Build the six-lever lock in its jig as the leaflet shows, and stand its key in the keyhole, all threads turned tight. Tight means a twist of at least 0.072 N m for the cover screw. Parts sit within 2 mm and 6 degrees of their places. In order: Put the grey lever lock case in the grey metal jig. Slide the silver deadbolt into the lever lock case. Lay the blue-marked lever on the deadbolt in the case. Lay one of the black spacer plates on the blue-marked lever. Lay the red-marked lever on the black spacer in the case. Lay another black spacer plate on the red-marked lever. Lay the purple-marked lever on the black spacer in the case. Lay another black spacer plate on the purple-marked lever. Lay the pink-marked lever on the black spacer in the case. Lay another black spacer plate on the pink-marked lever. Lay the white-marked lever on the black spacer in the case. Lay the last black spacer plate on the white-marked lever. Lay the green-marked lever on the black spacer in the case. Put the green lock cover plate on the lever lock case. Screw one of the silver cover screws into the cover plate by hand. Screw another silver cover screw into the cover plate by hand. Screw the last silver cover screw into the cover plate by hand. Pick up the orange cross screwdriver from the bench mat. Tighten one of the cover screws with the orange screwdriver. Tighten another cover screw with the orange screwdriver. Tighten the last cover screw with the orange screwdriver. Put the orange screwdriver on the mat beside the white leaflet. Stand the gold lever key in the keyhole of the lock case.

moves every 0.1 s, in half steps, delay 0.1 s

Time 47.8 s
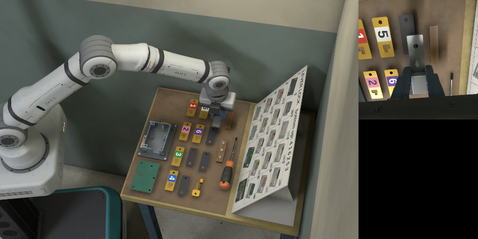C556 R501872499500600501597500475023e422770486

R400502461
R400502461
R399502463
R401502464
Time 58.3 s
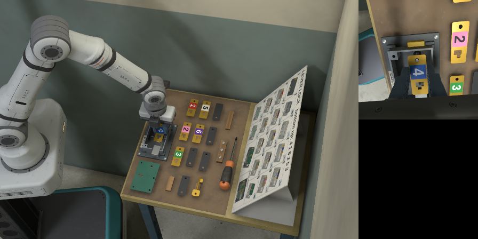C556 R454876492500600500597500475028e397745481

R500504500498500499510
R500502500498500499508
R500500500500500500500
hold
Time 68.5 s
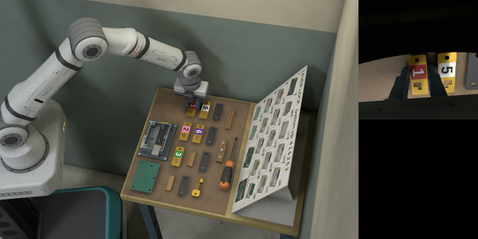C556 R481884522500600500597500475028e415765498

R500490500
R500478500
R497460497
R491450492
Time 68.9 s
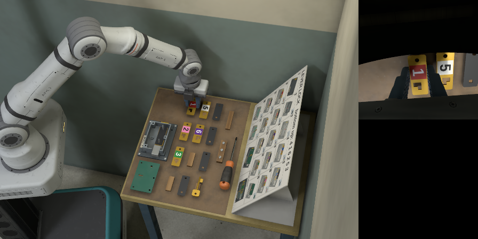C556 R481881522500600500597500475028e414764497

R469458468
R447474442
R434490429
R431500426
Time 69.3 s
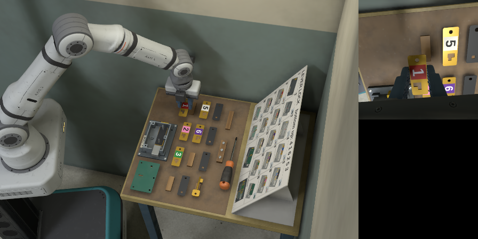C556 R473873513500600500597500475028e408755493

R431504426
R434504429
R447504442
R461502459
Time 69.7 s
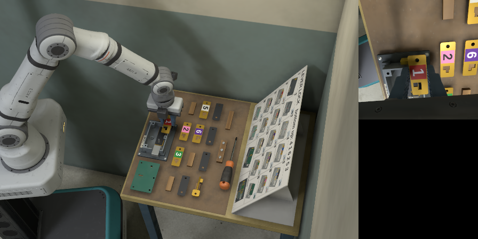C556 R459874497500600500597500475028e400747485

R474502474
R485502483
R493500492
hold
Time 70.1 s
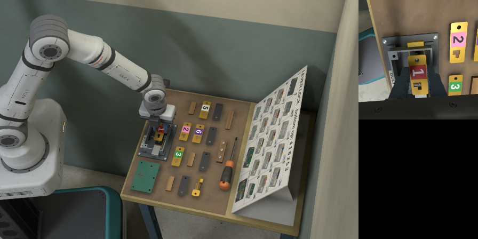C556 R454875492500600500597500475028e397744481

hold
R500502500
R500506500
R500506500
R500506500
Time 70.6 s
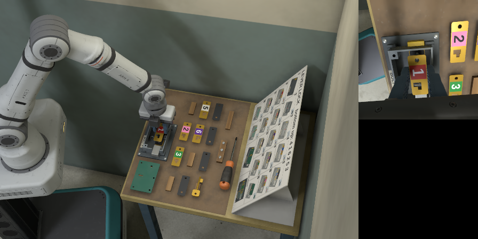C556 R454875492500600500597500475028e397744481

R500506500
R500504500500500500510
R500502500500500500508
hold
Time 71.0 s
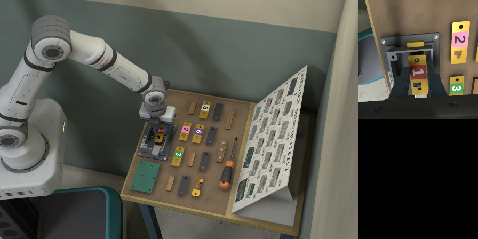C556 R454877492500600500597500475028e398745481

hold
hold
hold
R498488499
R503480497
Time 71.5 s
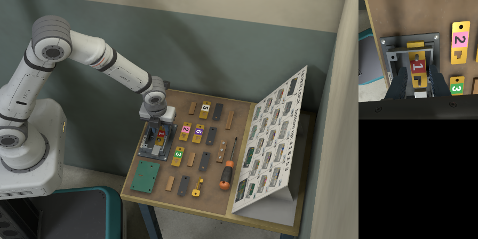C556 R454877492500600500597500475036e398745481

R520480485
R541488471
R562498458
R574506449
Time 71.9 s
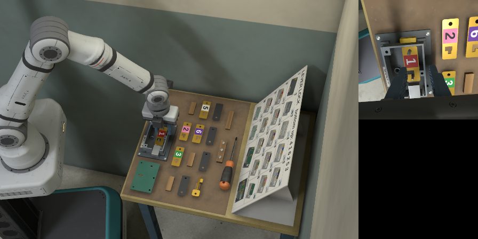C556 R459873489500600500597500475036e398745479

R578510445
R578510445
R578508445
R575508448
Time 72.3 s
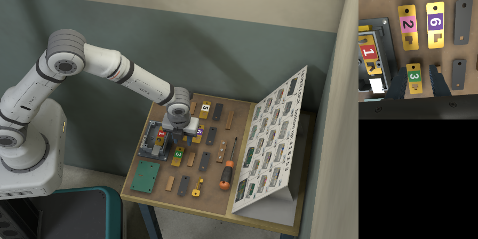C556 R475875477500600500597500475036e408752474

R562506458
R545504469
R528502481
R516502487
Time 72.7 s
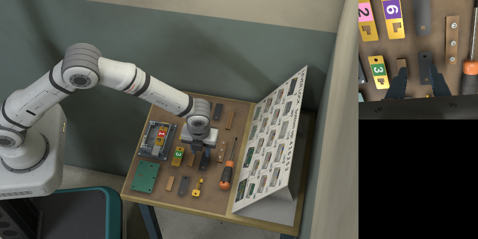C556 R489876468500600500597500475036e416760470

hold
hold
hold
hold
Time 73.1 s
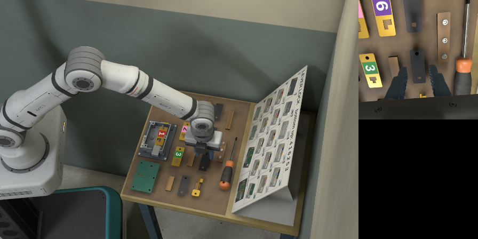C556 R491876466500600500597500475036e417762469

R500510500
R500522500
R499528502
R499528502
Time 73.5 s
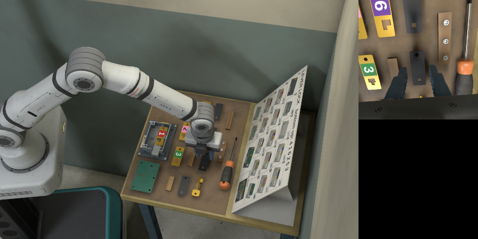C556 R491879466500600500597500475036e418763469

R499520502
R500514500
R500506500
R500502500
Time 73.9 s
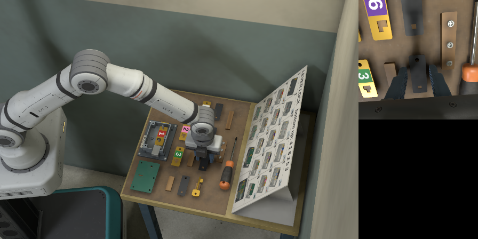C556 R491883467500600500597500475036e420765469

R500500500500500500487
hold
R500500500
hold
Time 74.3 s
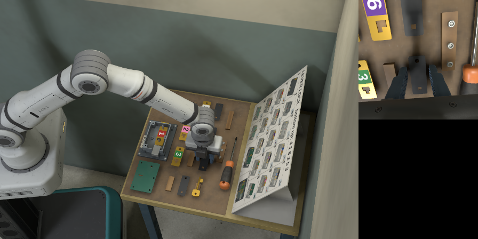C556 R491884467500600500597500475030e420765469

R500498500
R500490500
R499478502
R495458503
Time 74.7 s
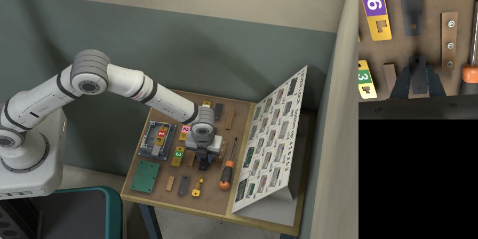C556 R491883467500600500597500475026e420765469

R485446509
R456456529
R426478551
R414494562
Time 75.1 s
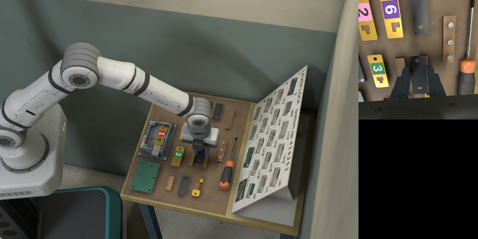C556 R487874470500600500597500475026e414758470

R411502562
R411506562
R413504561
R429502550
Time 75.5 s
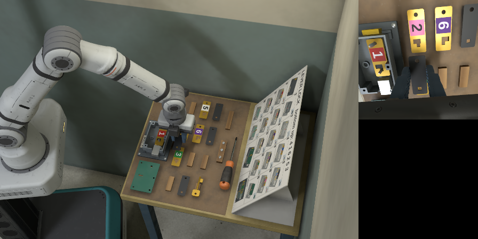C556 R468874483500600500597500475026e403749477

R448502536
R467502522
R482502513
R492500507
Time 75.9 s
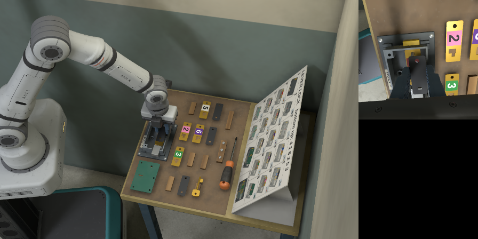C556 R455875491500600500597500475026e397744481

hold
R500500500
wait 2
R500502500
R498504499
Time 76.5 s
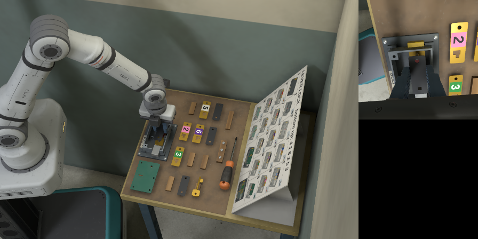C556 R454875492500600500597500475026e397744481

R500506500
R500506500
R500506500
R500504500500500500510
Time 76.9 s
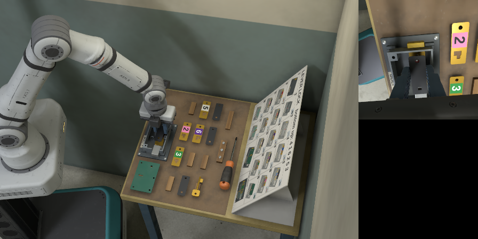C556 R454876492500600500597500475026e398745482

R500502500500500500509
hold
hold
hold
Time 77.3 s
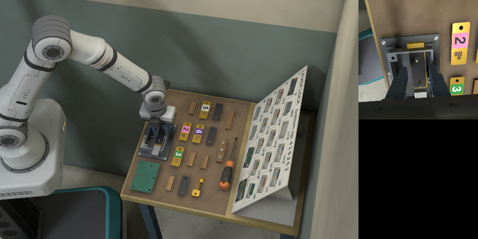C556 R454877492500600500597500475035e398745482

hold
R500490500
R503480500
R523480500
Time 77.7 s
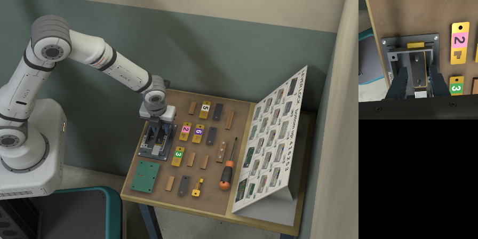C556 R454875492500600500597500475035e398745482

R547488502
R570500502
R583508502
R589510505
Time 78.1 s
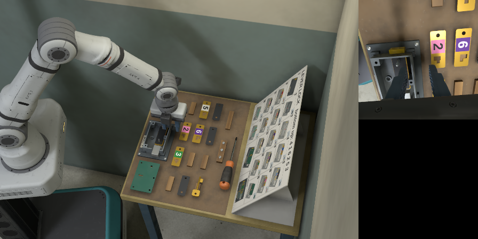C556 R466874493500600500597500475035e401747482

R586510505
R570510502
R551506500
R533502501
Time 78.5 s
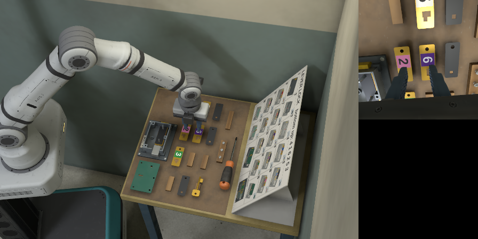C556 R483876493499600500597501475035e412757482

R519502502
R509500502
hold
hold
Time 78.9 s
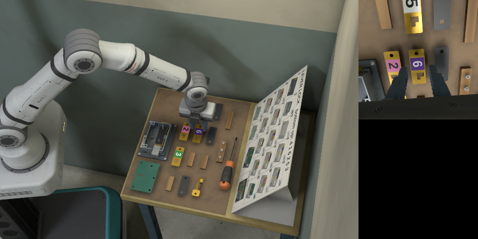C556 R486876494500600500597500475035e415760483

hold
hold
R500512500
R500524500
R499530502
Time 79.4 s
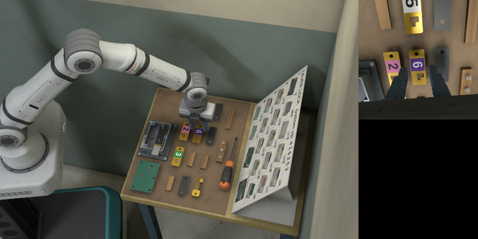C556 R486878494500600500597500475035e415760483

R499526502
R497520500
R500514500
R500506500
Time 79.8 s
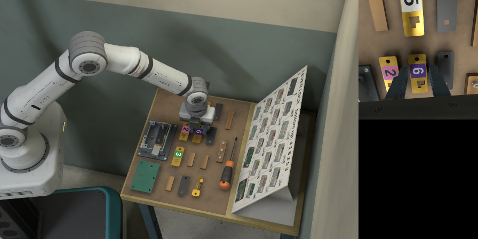C556 R486883494500600500597500475035e417763483

R500502500
R499500502501500498490
hold
R500500500
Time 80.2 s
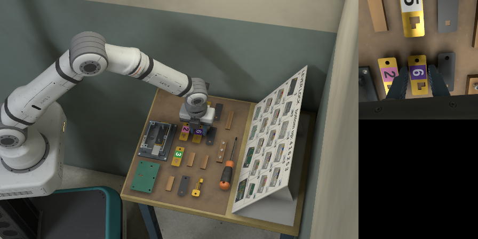C556 R486884494500600500597500475029e418763483

hold
R501498498
R500490500
R498478499
R493460499
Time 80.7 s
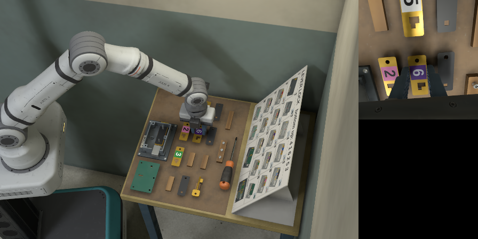C556 R486882494500600500597500475028e417763483

R483448499
R450458498
R414478495
R395494493
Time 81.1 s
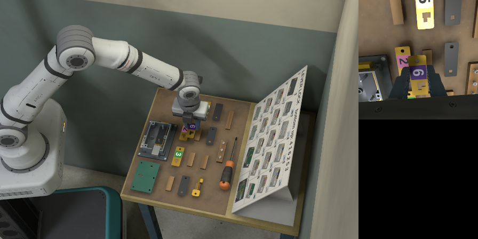C556 R479874494501600500597499475028e411756482

R395502493
R414506495
R438504497
R461502497
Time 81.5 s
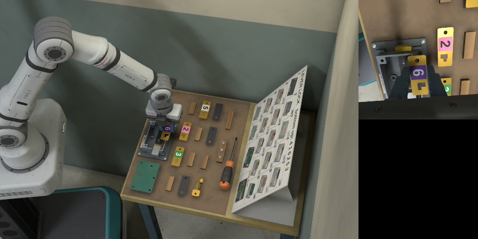C556 R458874492501600500597499475028e399746481

R477502500
R490500500
R497500500499500502500
hold
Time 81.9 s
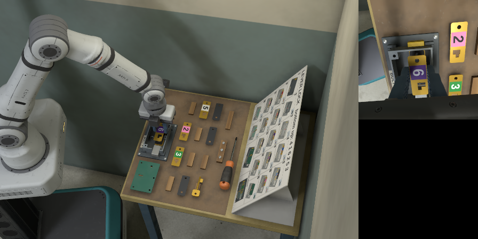C556 R454875492501600500597500475028e396744481

hold
R500502500
R500504500
R500506500
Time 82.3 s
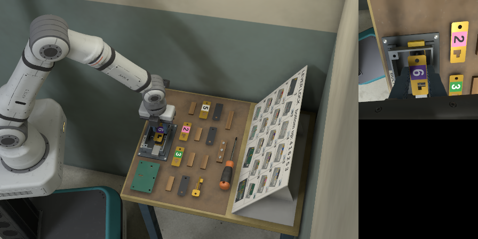C556 R454875492500600500597500475028e397744481

R500506500
R500506500
R500504500500500500508
hold
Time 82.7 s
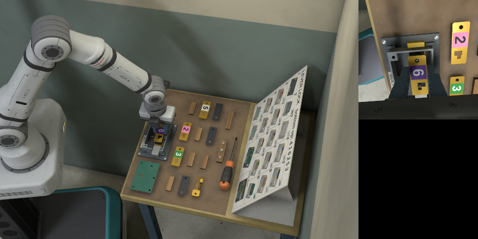C556 R454877492500600500597500475028e398745481

hold
hold
hold
hold
R500490500
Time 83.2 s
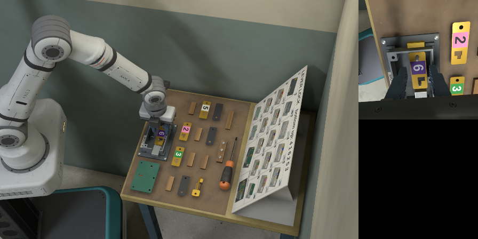C556 R454877492500600500597500475036e398745482

R504482501
R524480499
R548488498500502500500
R571498498
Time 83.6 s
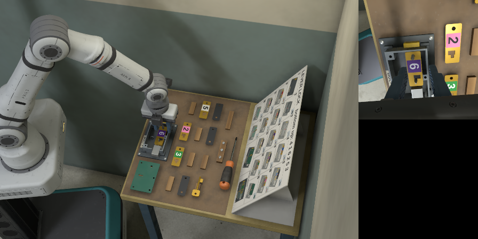C556 R458873492500600500597500475036e397745481

R587506498500502500500
R592508497
R593510495500502500500
R592508497
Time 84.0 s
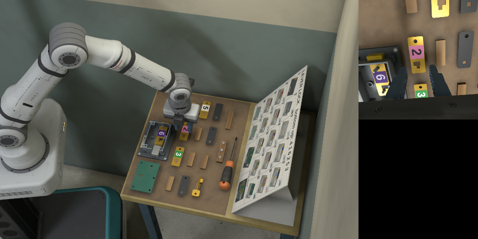C556 R476874491500600500597500474036e407752481

R589508497501502498500
R574506498
R552506499
R531502499
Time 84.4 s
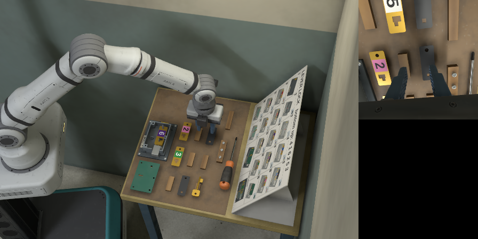C556 R494876491500600500596501473036e418763481

R518502499
R508500499
R503500500
hold
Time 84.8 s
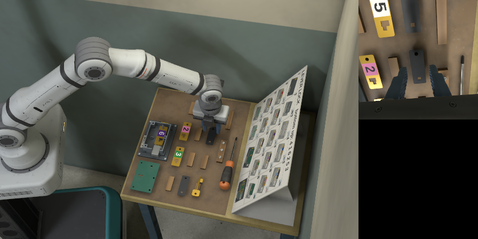C556 R498876491500600500596500473036e421767481

hold
R499510502
R499522502500498500500
R499528502
R499528502500498500500
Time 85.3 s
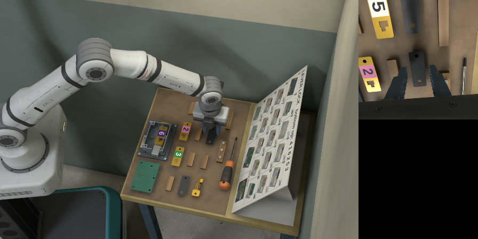C556 R498880491500600500596500474036e421768481

R499520502500498500500
R500512500500498500500
R500506500
hold
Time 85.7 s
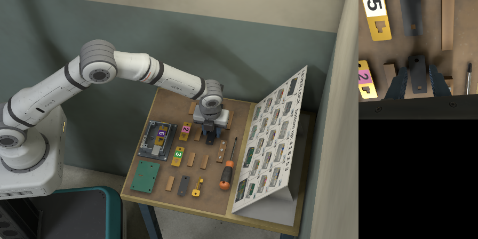C556 R498884491500600500597500475036e423770482

hold
R500500500500500500487
hold
hold
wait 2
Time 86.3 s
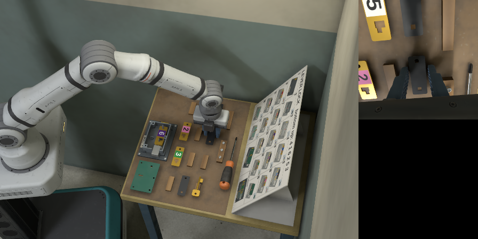C556 R498884491500600500597500475027e423770482

hold
R500498500
R500490500
R498478499
R494460501
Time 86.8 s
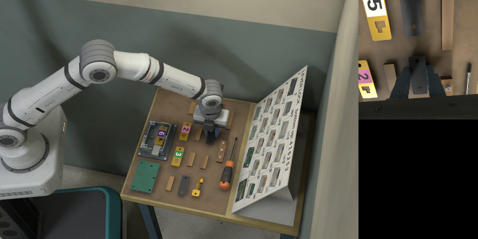C556 R498883491500600500597500475026e423770482

R484448500
R450456501
R413476502
R395492503
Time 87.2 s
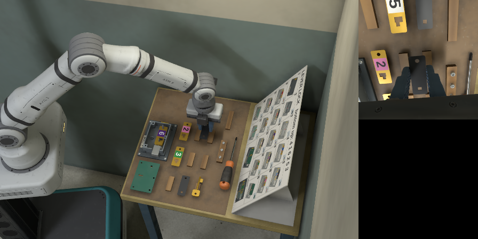C556 R490874492500600500597500475026e417762481

R393502502
R395506503
R398504503
R415502504
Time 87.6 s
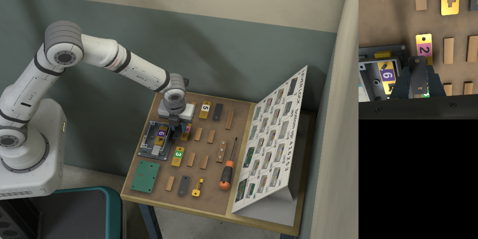C556 R467874492500600500597500475026e405750481

R438502501
R462502500
R479502501
R489500501
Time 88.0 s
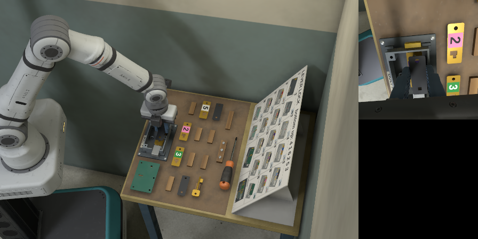C556 R455875492500600500597500475026e397745481

hold
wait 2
R500502500
R500506500500498500500
R500508500
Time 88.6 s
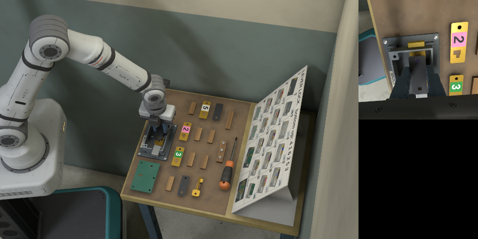C556 R454875492500600500597500475026e397744481

R500506500
R500504500
R500504500500500500510
R500502500500500500509
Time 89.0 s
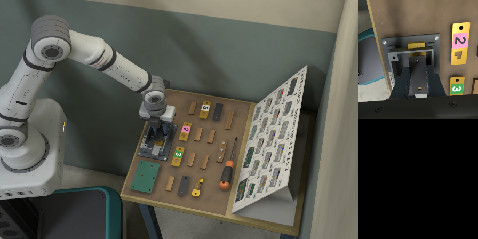C556 R454876492500600500597500476026e398745481

hold
hold
hold
hold
R500490500
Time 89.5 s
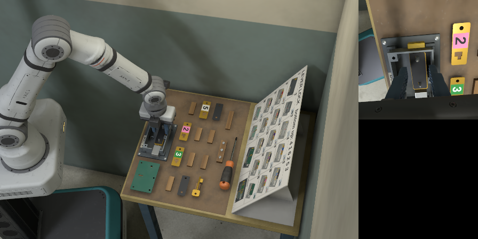C556 R454877492500600500597500476035e398745481

R504482501
R522484505
R544490509
R565502511
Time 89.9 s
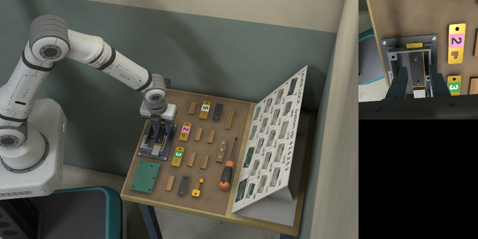C556 R456874493500600500597500476035e397745481

R576510515
R567512513
R548510510498502499500
R531506507
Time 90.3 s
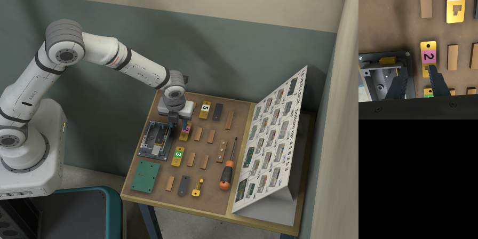C556 R471875496499600500597501476035e406751483

R519502505
hold
hold
hold
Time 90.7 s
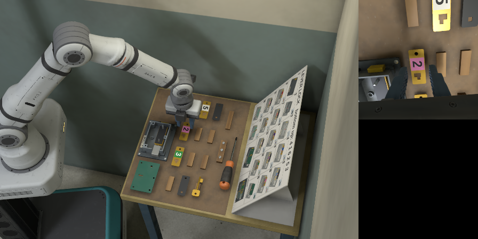C556 R475876497500600500597500475035e409754484

R500500500
R500502500
R500510500
R499522502
